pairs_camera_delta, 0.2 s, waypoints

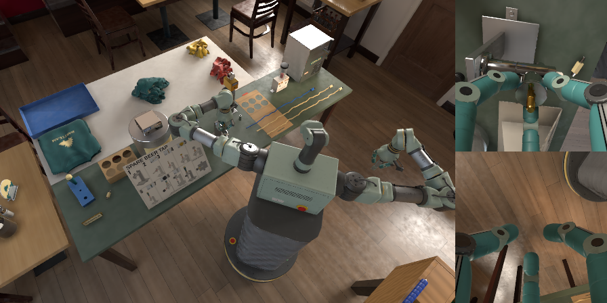R 759 68 1308, -3 54 84, -95 -27 14, 31, tips 0 -24 147, 20 12 147, -20 12 146. L -20 -148 1516, -3 53 85, 96 24 -12, 30, tips 0 23 147, 20 -11 147, -20 -12 147. Base. Camera 1385, 3 -53 -85

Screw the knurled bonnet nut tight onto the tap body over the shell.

R: position x=+0 y=+0 z=+0 grip=-1 thumb thumb_x=+0 thumb_y=+1 thumb_z=+0 index index_x=+0 index_y=+0 index_z=+0 middle middle_x=-1 middle_y=+0 middle_z=+0 | L: position x=+0 y=+0 z=+0 grip=-18 thumb thumb_x=+0 thumb_y=-15 thumb_z=-6 index index_x=-17 index_y=+10 index_z=-9 middle middle_x=+17 middle_y=+10 middle_z=-9 | base forward=+0 left=+0 turn_left=+0.0
